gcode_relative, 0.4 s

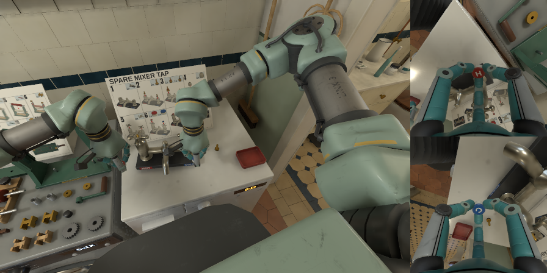R 427 -128 975, 0 0 -100, 98 -22 0, 18, tips 0 -17 146, 15 9 146, -15 8 146. L 499 116 980, 0 0 -100, 28 96 0, 18, tips 0 16 146, 15 -9 146, -15 -8 146. Base. Head -22 49. Camera 99 -29 1483, 61 -25 -75, -38 -93 0

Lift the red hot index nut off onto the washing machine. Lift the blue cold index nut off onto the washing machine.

T1 G91 G1 X-7.7 Y-1.0 Z-69.4 A0.0 B0.4 C-7.9 S3.5
T2 G91 G1 X0.4 Y-0.1 Z-72.0 A0.0 B0.0 C-21.7 S3.2
T2 M100 (index) 0.6 1.1 -0.5
T2 M100 (middle) 0.3 -1.0 0.0
